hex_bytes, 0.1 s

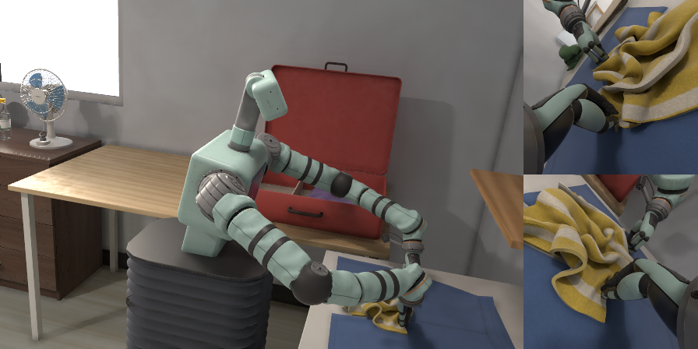R 442 751 1115, 0 100 0, 44 0 90, 0, tips 12 37 105, 18 44 106, 3 42 106. L 505 752 1283, 0 100 0, 0 0 100, 0, tips 10 -37 102, 16 -46 104, 3 -47 104. Base. Camera 748, 2 31 95, 100 -8 0

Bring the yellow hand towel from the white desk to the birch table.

8008017CC800800800FFF7FF7C98058008247FF7FD822805800800800800800800FFF800800800800800800800800800800800800
